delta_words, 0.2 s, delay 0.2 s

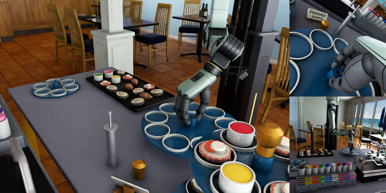R 165 423 731, 0 100 0, -95 0 -30, 20, tips 20 36 148, 31 75 150, 8 74 150, -14 51 67. Base. Camera 517, 1 43 90, 100 -1 0

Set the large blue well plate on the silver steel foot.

R down 7 tipaway 0 close 15t503530489i497483494m500486494r500500500
